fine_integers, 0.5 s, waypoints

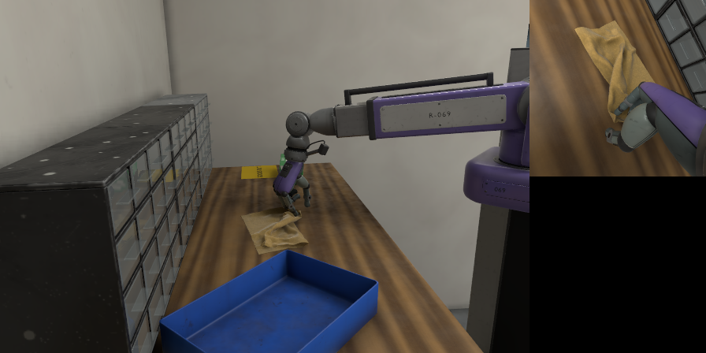R 253 -497 23, -41 12 -91, 87 -27 -42, 12, tips 15 24 122, 15 68 123, 7 36 86, -9 31 78, -18 32 68. Camera 1093 163 423, -70 -66 -28, -68 73 -3
25337,-49676,2293,-22254,-16432,3684,1249,1519,2445,12158,1537,6776,12268,655,3612,8616,-914,3084,7795,-1779,3217,6804

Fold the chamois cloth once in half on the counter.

25385,-49613,2596,-22242,-16428,3686,1544,1513,2454,12155,1513,7473,12334,654,3628,8571,-905,3093,7728,-1780,3259,7053
